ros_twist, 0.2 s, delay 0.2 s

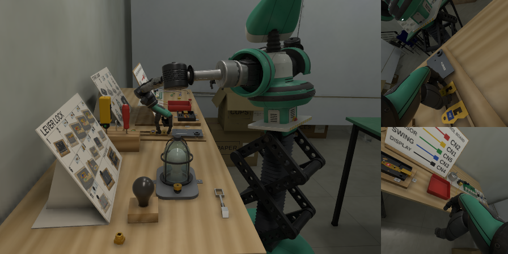R 538 -268 158, 1 0 -100, 87 49 1, 34, tips 15 13 125, 15 80 126, 6 44 74, -10 40 66, -21 39 59. L 427 314 23, 0 0 -100, 73 68 0, 13, tips 15 -28 125, 15 -67 126, 6 -43 74, -10 -40 66, -22 -39 60. Base. Camera -545 1264 488, 61 -73 -31, -76 -65 4

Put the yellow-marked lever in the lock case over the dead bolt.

right_twist: {linear: {x: 0.000, y: 0.000, z: 0.000}, angular: {x: 0.00, y: 0.00, z: 0.00}}
right_gripper: {position: 0.034}
right_thumb: {thumb_x: 0.000, thumb_y: 0.000, thumb_z: 0.000}
right_index: {index_x: 0.000, index_y: 0.000, index_z: 0.000}
right_middle: {middle_x: 0.000, middle_y: 0.000, middle_z: 0.000}
right_ring: {ring_x: 0.000, ring_y: 0.000, ring_z: 0.000}
right_little: {little_x: 0.000, little_y: 0.000, little_z: 0.000}
left_twist: {linear: {x: 0.009, y: -0.024, z: 0.075}, angular: {x: 0.00, y: 0.00, z: 0.00}}
left_gripper: {position: 0.000}
left_thumb: {thumb_x: 0.000, thumb_y: -0.011, thumb_z: -0.002}
left_index: {index_x: 0.002, index_y: 0.016, index_z: -0.003}
left_middle: {middle_x: 0.000, middle_y: 0.000, middle_z: -0.008}
left_ring: {ring_x: 0.000, ring_y: 0.000, ring_z: -0.008}
left_little: {little_x: 0.005, little_y: 0.001, little_z: -0.007}
cmd_vel: {linear: {x: 0.000, y: 0.000}, angular: {z: 0.00}}
